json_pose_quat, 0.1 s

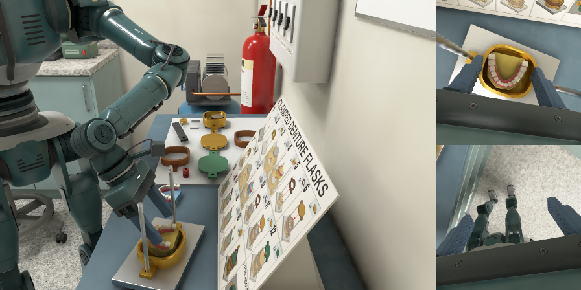R 378 -176 1225, 0 0 -100, 0 -100 0, 110. L 550 117 916, 38 36 -85, 69 -73 0, 73. Base. Camera 1038 -150 1347, -69 58 -43, 65 76 0
{"right": {"position": [0.378, -0.176, 1.225], "rotation": [0.000, -1.000, 0.000, 0.000], "gripper": 0.110}, "left": {"position": [0.550, 0.117, 0.916], "rotation": [0.098, -0.894, -0.355, -0.254], "gripper": 0.073}, "base": [0.000, 0.000, 0.000]}

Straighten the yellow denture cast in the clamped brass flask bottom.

{"left": {"position": [0.555, 0.121, 0.906], "rotation": [0.097, -0.894, -0.355, -0.254]}}
